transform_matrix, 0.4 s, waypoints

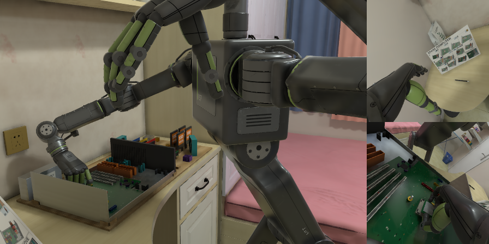R 466 -271 38, 0 0 -100, -75 66 0, 20, tips 17 22 107, 17 70 108, 6 45 64, -10 42 58, -22 41 52. L 285 430 473, 0 -2 -100, -100 0 0, 96, tips 15 12 123, 21 -106 124, 4 -106 125, -13 -107 122, -28 -104 102. Base. Camera 356 795 531, -23 -94 -25, -97 24 -1
right matrix: -0.663 -0.749 -0.002 0.466 -0.749 0.663 -0.005 -0.271 0.005 -0.002 -1.000 0.038; gripper: 0.020; thumb: 0.017 0.022 0.107; index: 0.017 0.070 0.108; middle: 0.006 0.045 0.064; ring: -0.010 0.042 0.058; little: -0.022 0.041 0.052
left matrix: 0.002 -1.000 0.001 0.285 -1.000 -0.002 -0.017 0.430 0.017 -0.001 -1.000 0.473; gripper: 0.096; thumb: 0.015 0.012 0.123; index: 0.021 -0.106 0.124; middle: 0.004 -0.106 0.125; ring: -0.013 -0.107 0.122; little: -0.028 -0.104 0.102
base: 0.000 0.000 0.000

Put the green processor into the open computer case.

right matrix: -0.662 -0.749 -0.002 0.465 -0.749 0.662 -0.006 -0.271 0.006 -0.003 -1.000 0.031; gripper: 0.005; thumb: 0.017 0.025 0.105; index: 0.018 0.065 0.106; middle: 0.007 0.045 0.064; ring: -0.010 0.041 0.058; little: -0.021 0.041 0.052
left matrix: 0.002 -1.000 0.003 0.284 -1.000 -0.002 -0.016 0.429 0.016 -0.003 -1.000 0.473
